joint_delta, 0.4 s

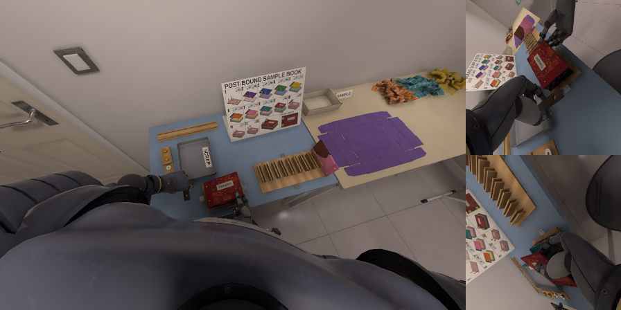R joints 4 25 -95 109 124 74 64, 255 25 93, 83 56 2, 20 -26 -94, 15, tips 15 31 125, 24 62 125, 4 61 125, -9 40 64, -21 38 57. L joints -53 51 1 133 47 -36 -41, 230 248 97, 15 8 -99, -48 88 0, 10, tips 15 -30 124, 15 -66 126, 6 -44 68, -10 -42 60, -21 -40 54. Torso joints 845. Base. Head 13 63. Camera 111 15 736, 44 10 -89, 23 -97 0

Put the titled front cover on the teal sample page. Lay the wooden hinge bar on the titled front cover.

R505536501519497489513501t500500500i500500500m504502501r500500502l500500501 L500499500501499499501490t500495499i500504499m500500499r500500500l501500500 B500500500
